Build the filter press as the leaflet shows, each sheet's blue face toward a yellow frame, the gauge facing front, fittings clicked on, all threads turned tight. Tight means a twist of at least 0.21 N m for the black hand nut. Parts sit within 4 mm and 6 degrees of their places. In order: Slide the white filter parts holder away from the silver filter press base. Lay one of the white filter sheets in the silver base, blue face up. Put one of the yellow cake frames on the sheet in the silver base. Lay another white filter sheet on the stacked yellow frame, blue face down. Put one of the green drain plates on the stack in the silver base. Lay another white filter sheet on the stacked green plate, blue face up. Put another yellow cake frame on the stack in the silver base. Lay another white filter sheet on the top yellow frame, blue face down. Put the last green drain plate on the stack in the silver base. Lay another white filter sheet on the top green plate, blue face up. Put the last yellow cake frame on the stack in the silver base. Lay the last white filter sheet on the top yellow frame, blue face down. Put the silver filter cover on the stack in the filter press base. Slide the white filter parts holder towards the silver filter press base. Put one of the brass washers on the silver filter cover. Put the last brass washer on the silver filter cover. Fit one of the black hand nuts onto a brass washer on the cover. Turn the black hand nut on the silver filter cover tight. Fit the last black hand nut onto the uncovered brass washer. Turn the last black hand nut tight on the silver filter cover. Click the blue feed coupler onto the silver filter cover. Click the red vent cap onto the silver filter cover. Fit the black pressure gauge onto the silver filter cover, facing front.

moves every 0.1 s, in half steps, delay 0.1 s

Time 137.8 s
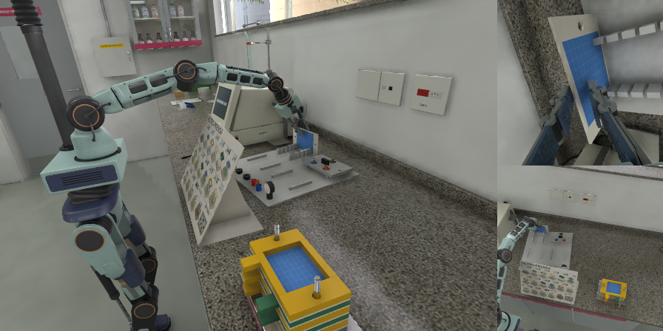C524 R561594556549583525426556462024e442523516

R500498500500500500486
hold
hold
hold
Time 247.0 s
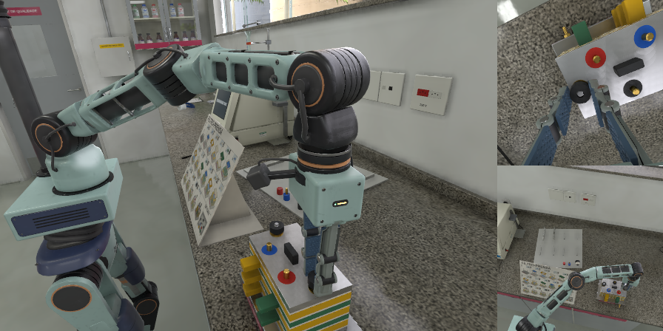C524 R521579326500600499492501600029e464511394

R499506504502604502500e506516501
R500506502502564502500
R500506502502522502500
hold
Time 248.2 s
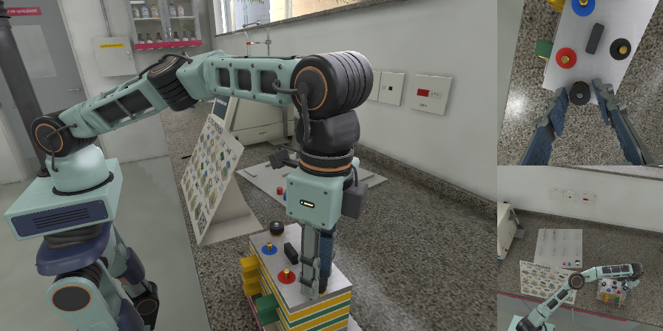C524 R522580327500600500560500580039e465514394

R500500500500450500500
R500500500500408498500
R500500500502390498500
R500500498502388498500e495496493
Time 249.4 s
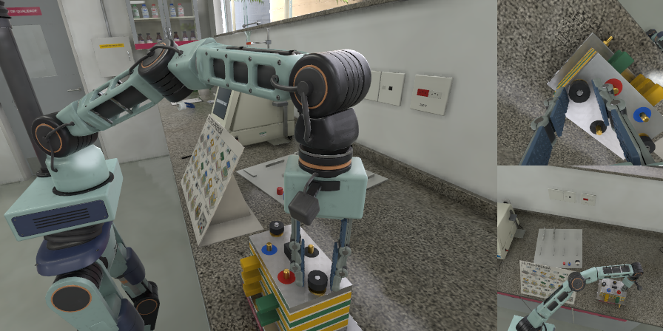C524 R521579327500600500401500513039e462509391

R500500502500386498500e498492500
R500500502500386500500
R500500500500386500500
R500500498500386498500
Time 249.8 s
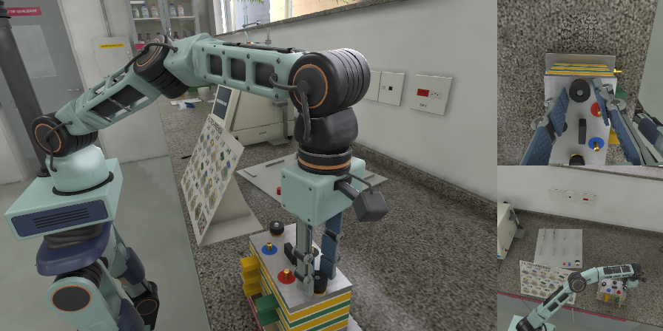C524 R521580327500600500426500433039e461507391

R500498500500388498500
R500500500500386500500
R500500500500386500500e495494491
R500498500502388498500
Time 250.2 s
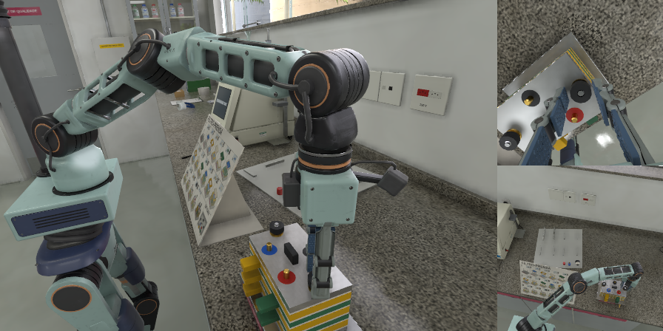C524 R521580327500600500514500401039e459504388

R500498500502386498500
R500500498500386498500
R500500500500386498500e495494495
R500500500500386500500
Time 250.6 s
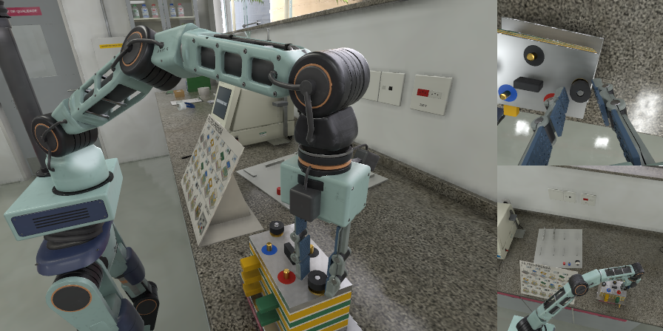C524 R521580327500600500578500438039e457503386

R500500500500386500500
R500500498500394498481
R500498500500436498500
hold
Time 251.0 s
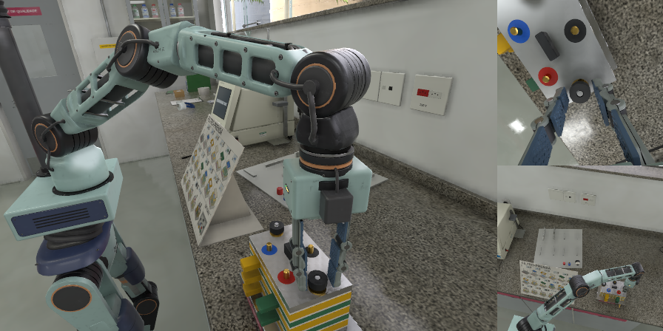C524 R522580327500600500598500518039e455502384

hold
R500500500500500500500
hold
R500500500500508500500
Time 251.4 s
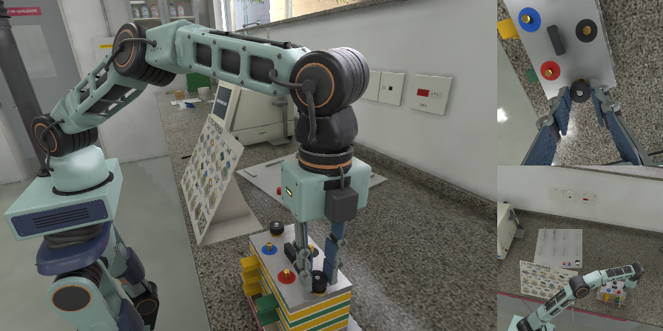C524 R522579327500600500596500528029e455501383

R500502500500548500500
R500502500500590502500
R500502502500610502500e512508516
R500502502500612502500
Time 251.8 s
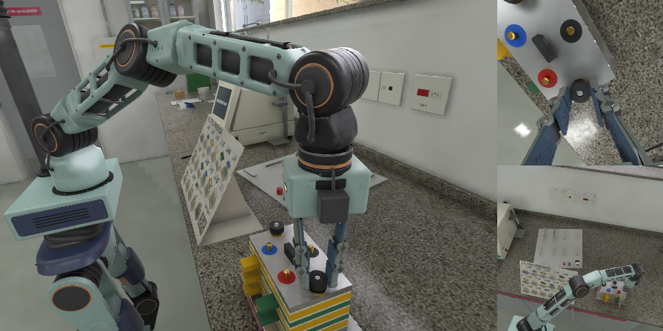C524 R521579327501600500598500482029e456502385

R500502502500614502500
R500502502500612502500
R500502502499614504500
R500502502501614504500
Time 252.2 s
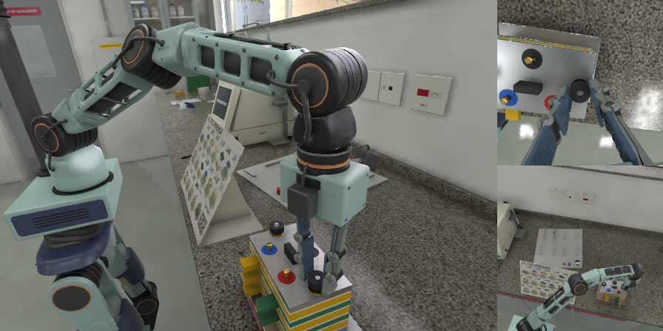C524 R521579327501600500559499419029e458502387

R500502502502616502500e511518508
R500502502502612500500
R500504502502612502500
R500504502500612502500
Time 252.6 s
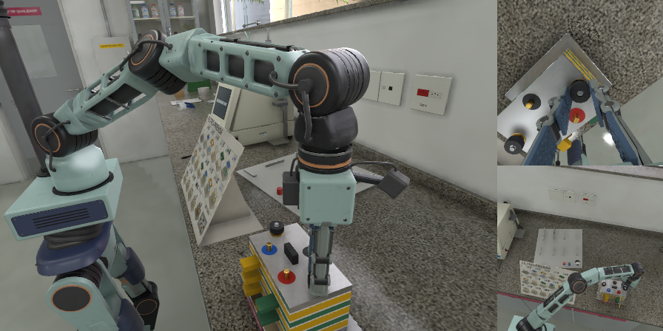C524 R522579327500600499476500403029e460505390

R500504502500614502500
R500504502500614502500
R500504502500614502500e511514510
R500504502500612502500
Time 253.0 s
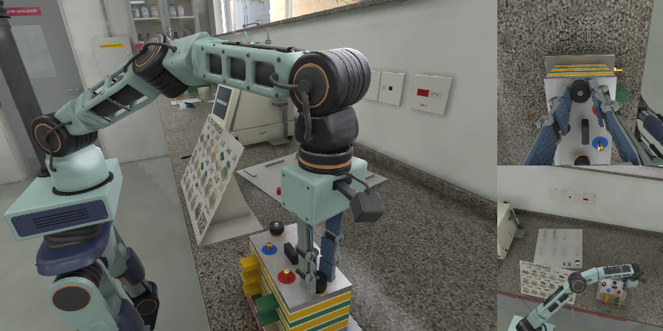C524 R522579327500600500410500456029e461507391

R498504502500614502500
R498504502500614502500
R498504502501614504500
R498504502501614504500e508522501
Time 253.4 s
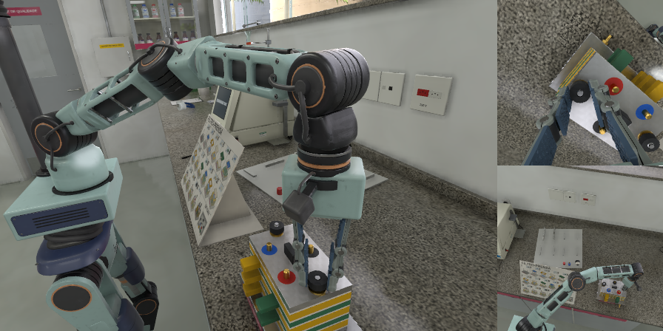C524 R522579327501600500413501549029e463509392

R498504502501614504500
R498504502499614504500
R498506502501614504500
R498506502502614502500
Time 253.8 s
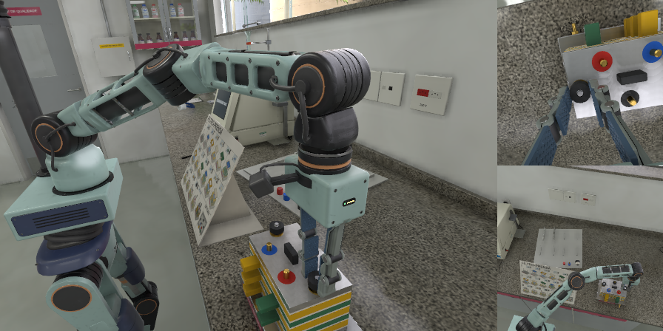C524 R522579327501600499471501596029e464511394

R498506502502614502500e503514505
R498506502502606502500
R498506502502566502500
hold
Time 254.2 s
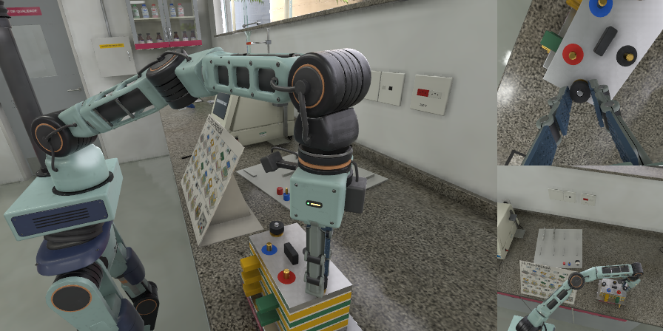C524 R522579326501600500552500585029e465513394

hold
R498506502502500502500
hold
hold
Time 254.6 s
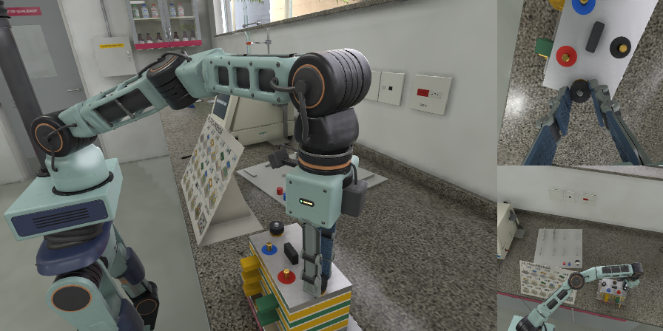C524 R522579326501600500560500580029e465514394

R498506502502500502510
hold
R500502500500498500500
hold
